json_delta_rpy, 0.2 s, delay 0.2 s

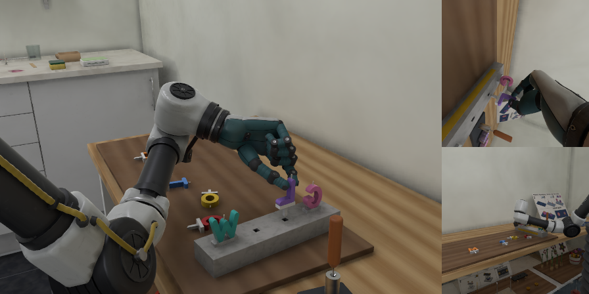R 366 -534 109, -66 -58 -48, 66 -75 0, 0, tips 16 37 124, 16 56 125, 6 45 64, -10 43 57, -22 42 52. Base. Camera -251 -514 399, 93 13 -35, 13 -99 -3

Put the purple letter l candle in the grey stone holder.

{"arm": {"position": {"x": -0.1, "y": 0.0, "z": -5.5}}}
